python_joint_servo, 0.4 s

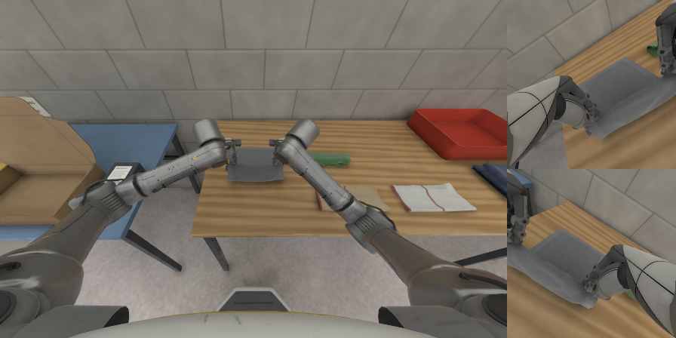R joints 35 22 -33 112 23 -96 51, 631 -99 120, -11 14 -98, 99 4 -11, 0, tips 18 47 133, 26 53 135, 4 55 137, -11 51 131. L joints 45 36 -50 113 34 -86 68, 632 89 120, -11 -13 -98, -99 5 11, 0, tips 18 -49 134, 25 -56 136, 6 -59 135, -11 -51 131. Torso joints 748. Base. Head 0 49. Camera 134 0 644, 66 0 -75, 0 -100 0
right.servo_j([0.606, 0.383, -0.573, 1.950, 0.406, -1.683, 0.894])
right.gripper.move(0.000)
right.move_thumb(0.018, 0.047, 0.133)
right.move_index(0.026, 0.053, 0.135)
right.move_middle(0.004, 0.055, 0.137)
right.move_ring(-0.011, 0.051, 0.131)
left.servo_j([0.780, 0.635, -0.878, 1.980, 0.595, -1.498, 1.193])
left.gripper.move(0.000)
left.move_thumb(0.018, -0.049, 0.134)
left.move_index(0.025, -0.056, 0.136)
left.move_middle(0.006, -0.059, 0.135)
left.move_ring(-0.011, -0.051, 0.131)
torso.move(0.748)
base.move(0.000, 0.000, 0.000)
head.move(0.001, 0.848)

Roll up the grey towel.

right.servo_j([0.564, 0.388, -0.594, 1.971, 0.453, -1.721, 0.905])
right.move_thumb(0.022, 0.078, 0.117)
right.move_index(0.019, 0.032, 0.125)
right.move_middle(0.005, 0.041, 0.129)
right.move_ring(-0.011, 0.052, 0.131)
left.servo_j([0.737, 0.633, -0.893, 2.003, 0.633, -1.525, 1.198])
left.move_thumb(0.022, -0.080, 0.116)
left.move_index(0.021, -0.036, 0.126)
left.move_middle(0.006, -0.049, 0.130)
left.move_ring(-0.011, -0.052, 0.131)
